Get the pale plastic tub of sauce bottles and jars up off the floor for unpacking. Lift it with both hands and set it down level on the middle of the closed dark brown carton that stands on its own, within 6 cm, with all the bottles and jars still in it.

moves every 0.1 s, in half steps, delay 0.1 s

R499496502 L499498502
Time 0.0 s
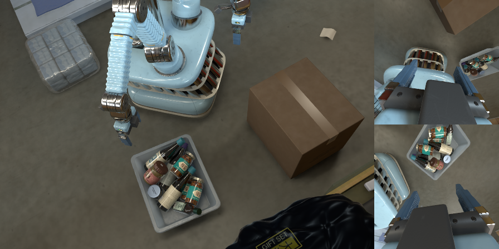C562 R410794398500600500472500404094e425704469 L519785502500600500472500404094e489706574

R499500502 L499502502
R499512502e500516500 L499512502e500514500
R499528502e500532500 L499526502e500532500
R499542502e500546500 L499542502e500546500
R500552500e501550496 L500552500e501550498
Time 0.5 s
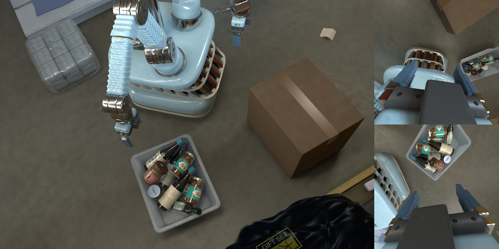C562 R410800398500600500472500404094e425709469 L519790502500600500472500404094e489711573

R500556500e499550494 L500558500e502550497
R499552502e499548497 L499552502e501548498
R499544502e500546500 L499544502e500546500
R499540502e500546500 L499540502e499546502
R500544500e500548500 L499544502e500546500
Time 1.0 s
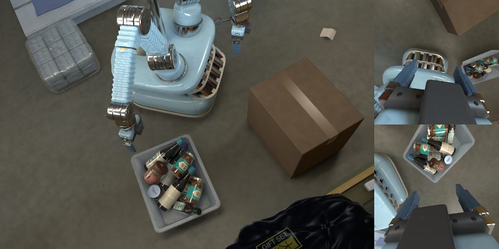C562 R410812397500600500472500404094e425720469 L519803502500600500472500404094e490723573

R499542502e500548500 L499542502e500548500
R499544502e500548500 L499544502e500548500
R499542502e500548500 L502544501e500548500
R499540502e502546501 L501540503e500546500
R499530502e501544506 L499530502e497544501
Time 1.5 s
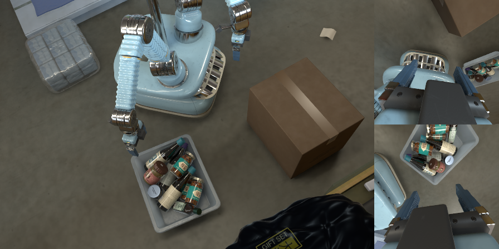C562 R409824398500600500472500404094e425732469 L520814502500600500472500404094e490734573

R499516502e499530504 L499516502e496530502
hold
L500498500
hold
hold
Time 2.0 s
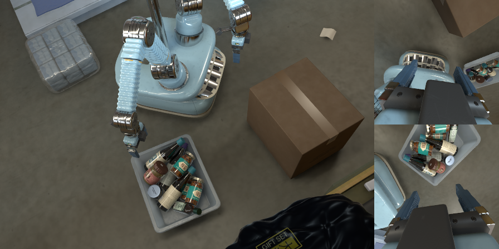C562 R409826398500600500472500404094e425735469 L520817502500600500472500404094e489738573

hold
R501502491501504496460 L489504491496502502460
R499510480500508493460 L479512477492506504460
R497520465502516487460 L464524457486510507460
R496528452502522482468 L452534442480514508465
R495536439503528478500 L439542429475518512500
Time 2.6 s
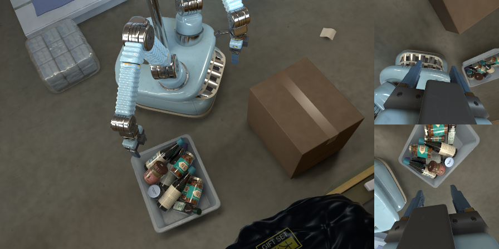C562 R409829393506600501466503406054e424738461 L515820496496600494468493405057e490738571

R495542435502530475500 L433548420473520516500
R494544432501532472500 L431550416470522516500
R494544432501532472500 L432552417471522515500
R494546432503530473500 L431552419471520515500
R494548432503530473500 L431554419470520516500
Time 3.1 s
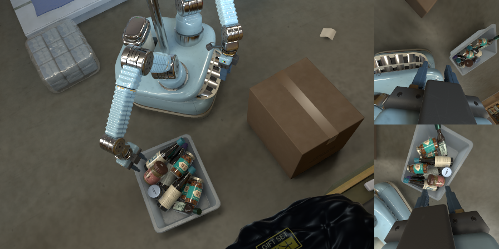C562 R408839377527596500445515418044e421750441 L499832477482595475455470416044e495743562

R495550435503532473500 L432554422470520516500
R495550435501532472500 L433556423470520516500
R496552437501532472500 L433558423471520515500
R496554437501532472500 L433560423470522516500
R496556440503532473500 L436562427470522516500
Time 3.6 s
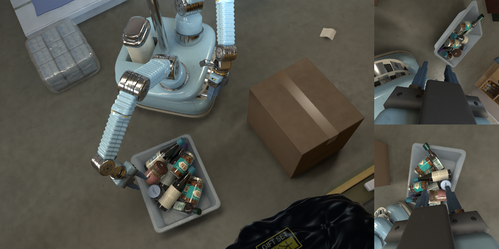C562 R407852361547588493431531434044e414766426 L483847459465584459448446434044e506756549

R495558442503532473500 L437564428470522516500
R495560446503532473500 L440568432470520516500
R495562449501532472500 L441572433470520516500
R498566456500532474500 L447576439470520516500
R497568460500534474500 L450580445470520516500
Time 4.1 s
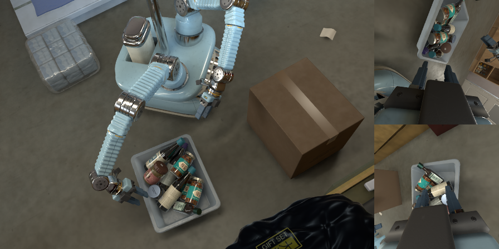C562 R406867348562577482426549454044e406785417 L468863442447568449447427458044e520784535

R499568468502532475500 L457584455471520515500
R496566476504530476500 L465584465472518513500
R497556486502520482500 L479574477482512510500
R500544493 L490558489490506505500
R499524497 L496534495
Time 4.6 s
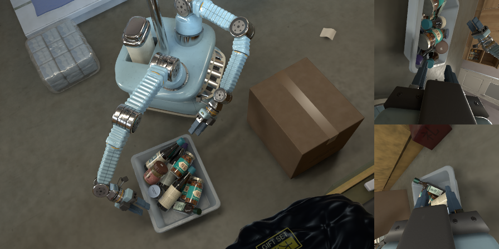C562 R406884341569565469428563472044e400799415 L460884433433551446451415480044e525815530

R500508500
L500500500
hold
hold
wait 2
R502492501 L500494500
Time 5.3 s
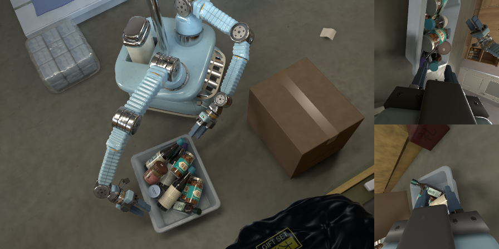C562 R406886341569565469428563472044e400801415 L460886433433551446451415481044e525818530

hold
hold
R499496502
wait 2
R496510502 L503510502
R495526504 L507524504
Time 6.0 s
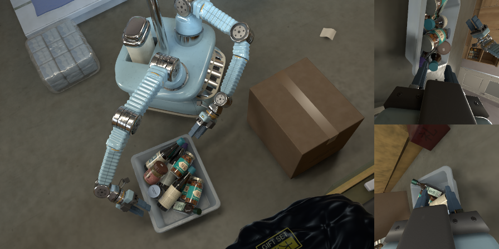C562 R405886341569565469428563471044e400800415 L460886433433551446451415481044e525818530

R494548506 L508546505498498503500
R495562504 L507560504495496504500
R502572501 L501570498495494504500
R511570498 L494568491
R520556494 L484552485
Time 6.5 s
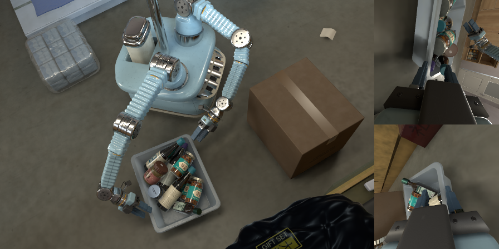C562 R405901342569565469428563471044e398813414 L461901433433548443453413482044e525833531

R525538490 L477532480
R524524489 L475518479
R521516490 L479512481
R517514492 L482510484
R517510492 L485508486
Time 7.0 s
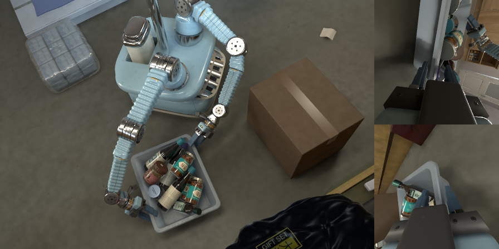C562 R411908340569565469428563471044e400820413 L456907428434548443453413481044e519838527

R512506496 L488504492
hold
hold
hold
R501496503500502500460 L499496497499500502460
R501496506500502500460 L498496496499500502460
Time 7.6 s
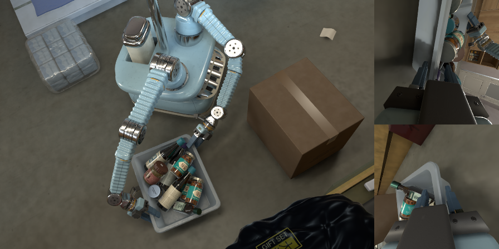C562 R412910339569565469428563472044e401820412 L455908427434548443453413481043e517840526

R504496508500500500462 L496498492500500500463
R508494513 L494496491
hold
hold
L489494491
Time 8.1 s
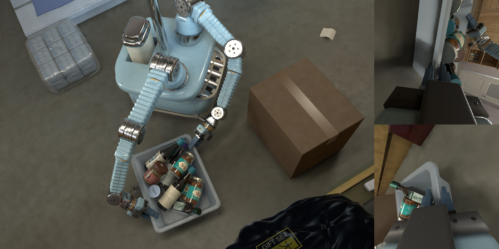C562 R412910339569565468427563471024e401820412 L455908427434548443453414482017e517840526

L489494491499498502500
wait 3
R508488510 L491488492
R506484509 L492484495
R507474507 L493474496
R506462506 L493462496
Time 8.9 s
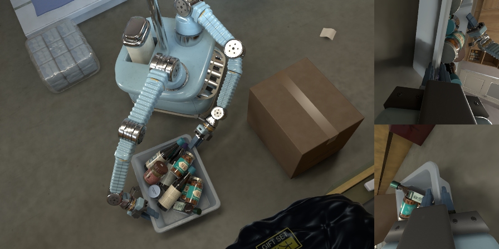C562 R412910339569565468428563471024e401820412 L455908427434549443452414482017e517838526

R505448503 L492448495
R502432501 L493432488
R503426502 L495426490
R503426502 L493426488
R503430502 L493428488
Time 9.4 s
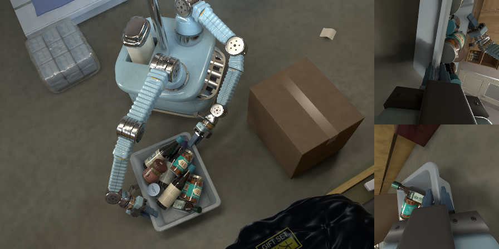C562 R412903340569565468428563471022e401811413 L455901428434549443453414480016e520831526

R503434502 L494432487
R505444503 L495442490
R505452503 L495452490
L493462488
hold
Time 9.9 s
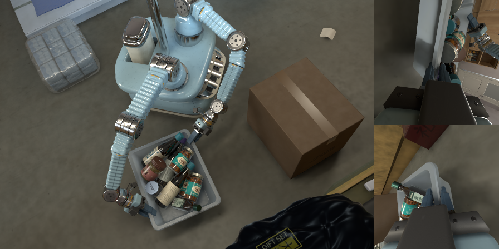C562 R412895340569565468428563471022e401805413 L455894428434549443453414480016e521826526

hold
hold
R505460503 L495458490
R505446503500500500500 L495444490
R505424503 L495424490
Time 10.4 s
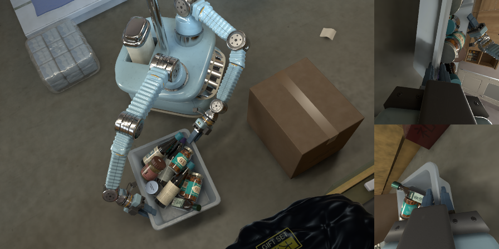C562 R412893339569565468428563471022e402804413 L455891427434549443453414480016e521824526

R505412503 L493410488496500499500
R503392502500500500500 L493392488
R503376502 L493376488
R505362503498500499500 L493364488493500500500
R505354503 L495354490
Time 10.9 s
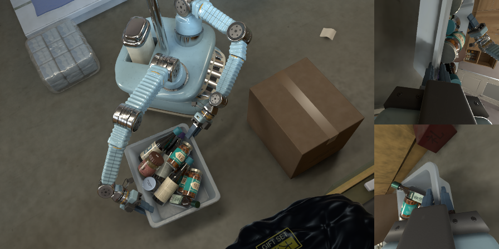C562 R412874339570564468428564471022e403790416 L455873427434550443452414480016e522808527

R508350503 L497350491
R511350502 L499348490
R521350501 L505350489494498501500
R529354500500498500500 L512352489
R542356499 L519354489494496501500
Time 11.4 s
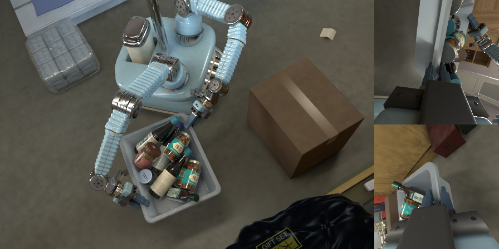C562 R415846339570564468429564471022e408774423 L457845427435550443452415480016e520787532

R553358496500496500500 L528358490
R568366494500494500500 L540366490493494500500
R580376495500494500500 L550376490493494500500
R595388498498492499500 L562390493493492500500
R604400499497492501500 L570402496493492500500
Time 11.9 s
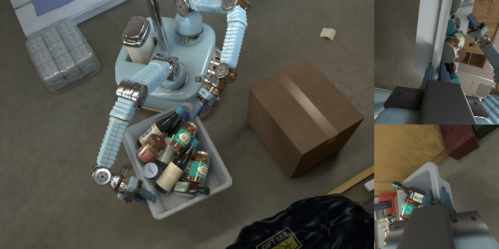C562 R430824336571564471430564468022e415765427 L469821426437550441453414478016e518775539

R613412502497492501500 L575414499493490500500e508484524
R615424504499492502500 L578424501493490500500e510490521
R620434507500492500500 L582434503494490501500e513494520
R622440511500490500500 L585440505493490500500e513496520
R624448515500490500500 L586450511493490500500e515500522
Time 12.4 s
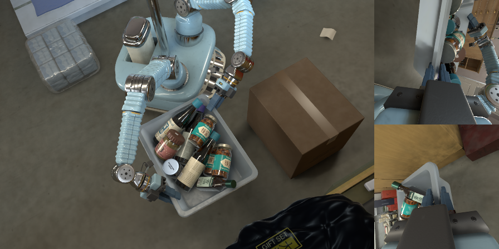C562 R456814336573564476432564463022e424760429 L489812428441550436454414475016e522773546

R624456519500490500500 L586456515493490500500e516502523
R625460525500490500500 L586462518496490499500e518504524
R623462528500492500500 L584464522494490498500
R622462532500490500500 L583466526496490499500
R621464534500490500500 L582466528496490499500
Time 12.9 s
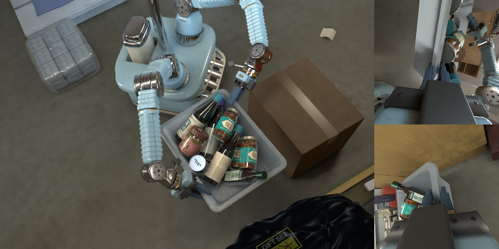C562 R485812339575564482435564458022e433759429 L511810433446550432456414472016e527774553

R621464538500492500500 L581466529496490499500
R620464543500492500500 L583466533496490499500
R618462546500492500500 L580466535496490499500
R616462550501490498500 L577466539496490499500
R616462552501490498500 L575466542494490498500
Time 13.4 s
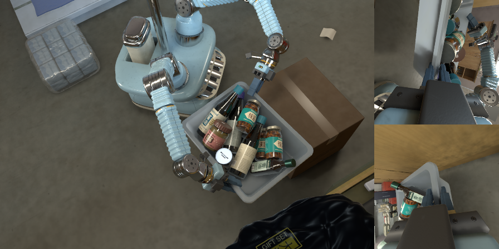C562 R513812346576564487438563453023e441759429 L531810442451550428459414469016e532776561

R616464557501490498500 L577466546496490499500
R614462560500492500500 L575466549496490499500
R611462563500492500500 L574466551496490499500
R609462567498492499500 L572466554494490498500
R605462569501492498500 L569466555496490499500
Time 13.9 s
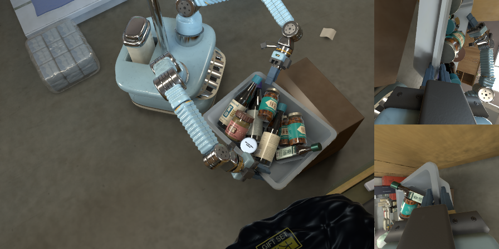C562 R539813358576564493442563449023e451760430 L551810455457550425461414466016e536777570

R605462573501490498500 L569466559496490499500
R604462575501490498500 L568466561496490499500
R603462580501492498500 L564466566494490498500
R599462582501492498500 L563466568495490497500
R597460585500492500500 L559466570496490499500
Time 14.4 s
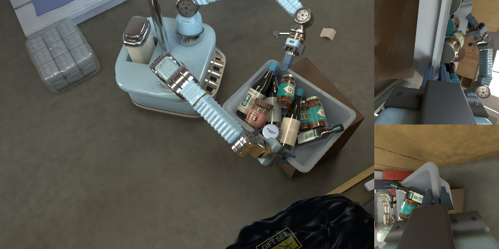C562 R564813374577564499446563445023e463763432 L568810471463549422464414463016e538778580

R587446586500492500500 L558466572496490499500
R585448589501492498500 L554466574496490499500
R583452593499492497500 L553468576497490498500
R581468591501492498500 L549474575498490496500
R573474586501492498500 L543482569497490498500
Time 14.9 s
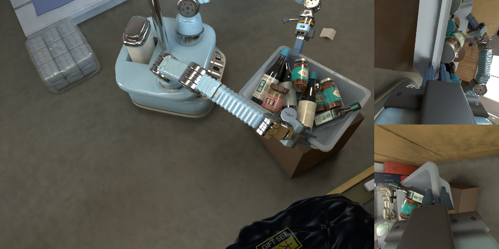C562 R585812392577564504450563441022e474764437 L582811490468549419466414462016e539779591

R555482572501494498500 L533490555497492498500
R541490558 L521498540498494499500
R522494539500498500500 L511502524
R510492525 L502498508498496499500
R500480514 L497488498
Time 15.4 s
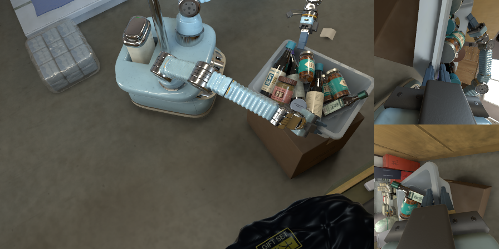C562 R594818403577564507453563439022e480767439 L588817500471549418467414461016e540781597

hold
L498458499
L498454499
hold
hold
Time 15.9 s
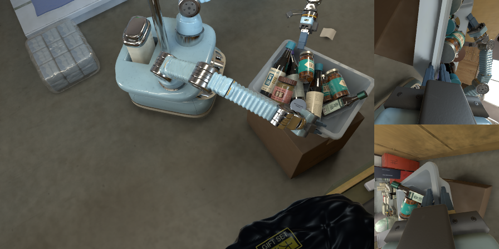C562 R594819403577564507453564439022e480767439 L588817501471550418468414459016e540781597

R497466508 L496470495
R497468508 L498472496
R497472508 L498476496
R497474508 L499478494
R497474508 L496478495
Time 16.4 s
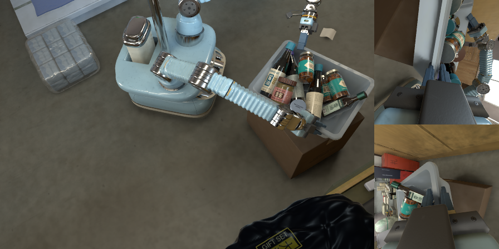C562 R594821403577564507453564439022e480768439 L588819501471550418468414459016e540781597

R497472508 L496478495
R497472508500500500500 L498476496
R497472508 L498476496
R499472509 L498476496
R497468508 L498474496
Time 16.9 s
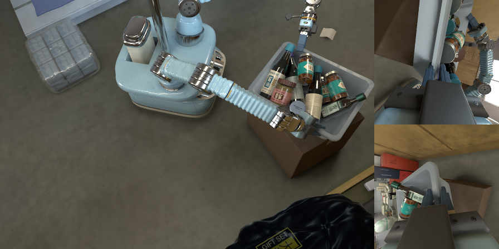C562 R594824403577564507453564439022e480768438 L588821501471550418468414459016e541782598

R497468508 L499472494
R497466508 L499472494
R497466508 L499472494
R497466508 L498472496
R497468508 L496472495
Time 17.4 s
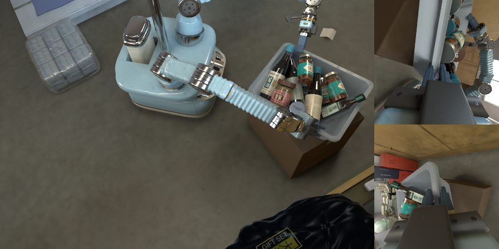C562 R594825403576564507452563439022e480769438 L588823501471549418468414460016e541783597

hold
R498472506 L499474494e504510501
R498476506 L499478494e506510499
R498480506 L499482494e506510499
R498486506 L499486494e505506496
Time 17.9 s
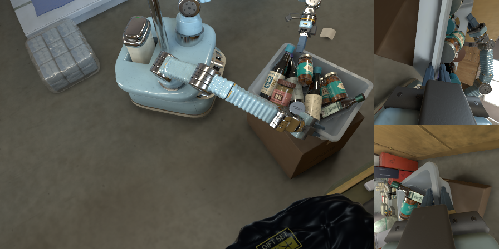C562 R594825403576564507453563439022e481769438 L588823501471549418468414460016e542785598

R498490506 L499492494e502504497
R494482501500500500500 L499484504500500500500e502504497
Le502504497
hold
hold
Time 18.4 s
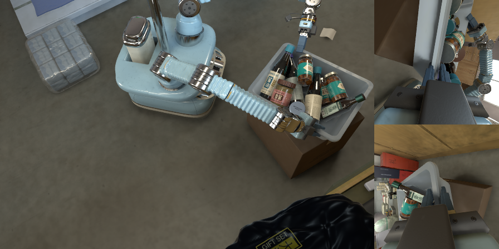C562 R594825403577564508453564439022e481769438 L588823501471549418468414460016e542785599

hold
hold
R494480501500500500500
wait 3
R499494502500500500532 L499496502500500500526
hold
R497498501499500502500
hold
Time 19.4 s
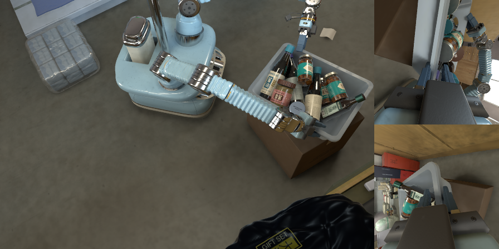C562 R594824403577563508454564439048e481770437 L588822501471548417468414461042e542786599

R499496502
R493488500 L502492508
R482480498499500502500 L504484519
R467466495 L510472535
R454452496 L515460546
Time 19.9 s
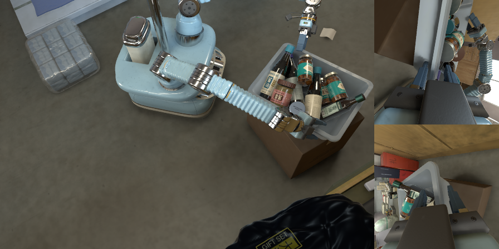C562 R592823403576564507453563439054e478767438 L588821503471549418468414460042e541785600

R450434496 L518444553
R454420496 L516428549
R468414498 L510420535
R479410499 L506416523
R490422501 L502426511
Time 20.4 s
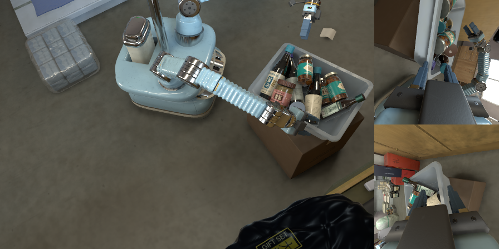C562 R582807402576564507453563439054e470759441 L592807513471549418468414460042e539780601

R496438499 L499440504
R499462502 L498462499
R499480502 L500482500
hold
L499496502
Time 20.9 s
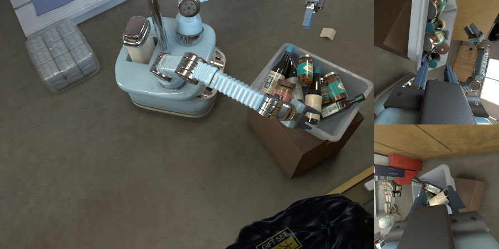C562 R582797402576564507453563439054e470757442 L593797514471549418468414460042e539778598

hold
hold
hold
L497496501
hold
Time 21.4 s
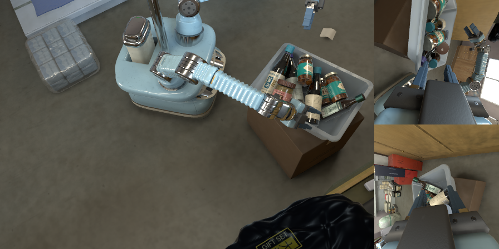C562 R582797402576564507453563439054e470757442 L592797514471549418468414460042e538778598

hold
hold
hold
hold
hold
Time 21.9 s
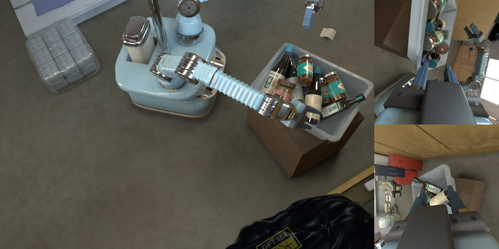C562 R582797402576564507453563439054e470757442 L592797514471549418468414460042e538778598

done
